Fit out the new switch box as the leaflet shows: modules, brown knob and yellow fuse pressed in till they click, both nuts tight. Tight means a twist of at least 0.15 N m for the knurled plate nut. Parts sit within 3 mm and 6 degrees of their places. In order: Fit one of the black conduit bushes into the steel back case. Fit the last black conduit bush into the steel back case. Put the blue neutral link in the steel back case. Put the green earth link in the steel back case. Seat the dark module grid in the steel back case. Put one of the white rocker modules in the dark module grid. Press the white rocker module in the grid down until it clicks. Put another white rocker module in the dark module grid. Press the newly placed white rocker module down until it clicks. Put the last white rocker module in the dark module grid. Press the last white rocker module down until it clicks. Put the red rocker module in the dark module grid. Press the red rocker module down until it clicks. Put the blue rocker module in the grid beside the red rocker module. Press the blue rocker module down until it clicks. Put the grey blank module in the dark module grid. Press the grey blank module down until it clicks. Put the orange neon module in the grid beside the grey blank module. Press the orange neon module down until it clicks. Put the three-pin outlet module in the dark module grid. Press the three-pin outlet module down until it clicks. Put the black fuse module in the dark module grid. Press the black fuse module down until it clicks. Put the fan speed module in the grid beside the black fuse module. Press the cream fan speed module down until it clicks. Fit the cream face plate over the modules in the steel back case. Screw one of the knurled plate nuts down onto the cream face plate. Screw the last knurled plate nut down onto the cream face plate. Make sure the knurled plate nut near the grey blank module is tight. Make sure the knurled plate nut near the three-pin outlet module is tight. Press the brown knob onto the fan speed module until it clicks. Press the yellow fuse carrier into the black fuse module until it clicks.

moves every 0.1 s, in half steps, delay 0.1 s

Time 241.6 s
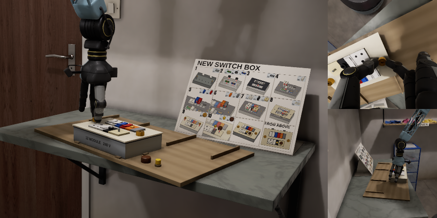C512 R447571559500600502473498596017t500478675i530603673m500519678r470594676e411410497

R500500500500608500500
R500500500502608501500
R502502501500608500500e463496539
R500500500500608500500
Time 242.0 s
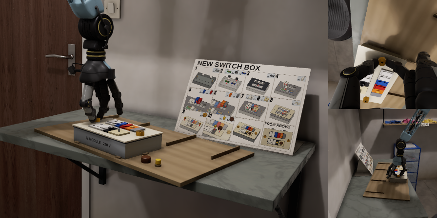C512 R447571559502600502550497586017t500478675i530603673m500519678r470594676e402408506

R500502500500608500500
R500500500501600498500
R502500501501564498500
hold
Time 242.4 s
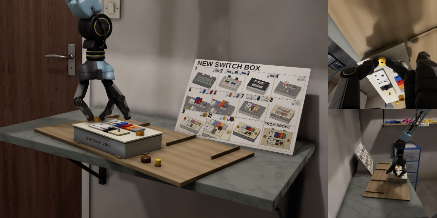C512 R447571559503600501595497530017t500478675i530603673m500519678r470594676e394408515

hold
hold
Rt500505498i500502499m500494498
Rt500501500i500501500m500500501
R500500500t500499500m500501500
